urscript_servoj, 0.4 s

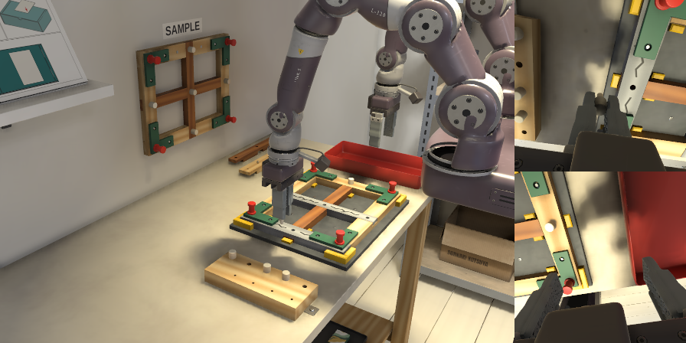R joints 4 28 13 127 0 12 -5, 355 -212 147, 0 0 -100, 0 -100 0, 94. L joints 9 33 28 104 2 16 -11, 403 240 94, 0 -1 -100, 0 -100 1, 14. Torso joints 778. Base. Camera -126 1135 647, 51 -76 -40, -83 -56 2
servoj([0.0766, 0.4841, 0.2217, 2.2197, 0.0046, 0.2168, -0.0810]) # right
rq_move(0) # right
servoj([0.1577, 0.5691, 0.4946, 1.8095, 0.0378, 0.2724, -0.1954]) # left
rq_move(217) # left
set_torso([0.778])
set_base([0.000, 0.000, 0.0000])

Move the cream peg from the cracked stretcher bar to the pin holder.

servoj([0.0762, 0.4835, 0.2218, 2.2204, 0.0017, 0.2162, -0.0780]) # right
servoj([0.4010, 0.6788, 0.4724, 1.6852, 0.0067, 0.3069, -0.4074]) # left
rq_move(255) # left
